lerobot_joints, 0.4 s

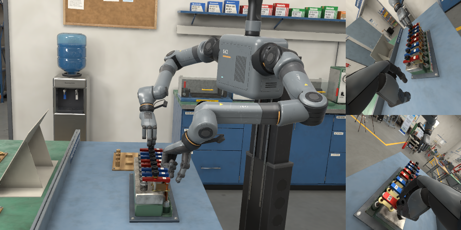R joints 20 75 -53 127 73 -39 -24, 415 -171 179, -1 -1 -100, 31 95 -1, 18, tips 17 30 123, 25 65 125, 6 64 124, -13 41 65. L joints 15 64 -24 103 90 -58 -60, 538 300 217, 17 4 -98, -25 97 0, 13, tips 16 -26 123, 25 -67 125, 6 -43 74, -13 -40 67. Torso joints 892. Base. Camera 1129 1416 719, -44 -87 -23, -89 45 5
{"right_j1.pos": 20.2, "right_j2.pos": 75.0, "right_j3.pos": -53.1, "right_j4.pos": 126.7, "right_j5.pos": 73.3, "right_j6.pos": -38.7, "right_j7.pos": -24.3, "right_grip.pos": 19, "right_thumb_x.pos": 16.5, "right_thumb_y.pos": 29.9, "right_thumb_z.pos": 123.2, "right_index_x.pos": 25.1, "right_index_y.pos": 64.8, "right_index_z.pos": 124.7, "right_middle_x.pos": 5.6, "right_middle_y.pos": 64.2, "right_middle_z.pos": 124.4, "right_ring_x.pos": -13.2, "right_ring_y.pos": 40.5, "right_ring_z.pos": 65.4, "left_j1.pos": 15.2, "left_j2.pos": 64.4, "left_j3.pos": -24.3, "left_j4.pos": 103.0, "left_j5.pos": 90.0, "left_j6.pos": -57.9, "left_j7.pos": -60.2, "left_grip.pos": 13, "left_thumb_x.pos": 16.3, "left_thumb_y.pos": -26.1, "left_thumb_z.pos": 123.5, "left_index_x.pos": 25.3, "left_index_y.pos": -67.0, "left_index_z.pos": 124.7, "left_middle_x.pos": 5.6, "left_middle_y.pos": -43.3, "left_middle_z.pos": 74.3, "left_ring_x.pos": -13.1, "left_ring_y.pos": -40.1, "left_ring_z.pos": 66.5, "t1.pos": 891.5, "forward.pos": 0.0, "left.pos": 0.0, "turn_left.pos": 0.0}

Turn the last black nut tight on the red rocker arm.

{"right_j1.pos": -4.1, "right_j2.pos": 60.0, "right_j3.pos": -41.0, "right_j4.pos": 131.6, "right_j5.pos": 18.0, "right_j6.pos": -50.2, "right_j7.pos": 33.5, "right_grip.pos": 3, "right_thumb_x.pos": 18.3, "right_thumb_y.pos": 39.8, "right_thumb_z.pos": 120.5, "right_index_x.pos": 24.1, "right_index_y.pos": 58.4, "right_index_z.pos": 122.7, "right_middle_x.pos": 5.6, "right_middle_y.pos": 59.0, "right_middle_z.pos": 123.0, "right_ring_x.pos": -13.2, "right_ring_y.pos": 40.5, "right_ring_z.pos": 61.3, "left_j1.pos": 15.1, "left_j2.pos": 64.6, "left_j3.pos": -24.2, "left_j4.pos": 103.0, "left_j5.pos": 90.1, "left_j6.pos": -57.9, "left_j7.pos": -60.3, "left_grip.pos": 13, "left_thumb_x.pos": 16.4, "left_thumb_y.pos": -26.1, "left_thumb_z.pos": 123.5, "left_index_x.pos": 25.2, "left_index_y.pos": -66.6, "left_index_z.pos": 124.7, "left_middle_x.pos": 5.6, "left_middle_y.pos": -43.3, "left_middle_z.pos": 74.5, "left_ring_x.pos": -13.2, "left_ring_y.pos": -40.4, "left_ring_z.pos": 66.2, "t1.pos": 890.6, "forward.pos": 0.0, "left.pos": 0.0, "turn_left.pos": 0.0}
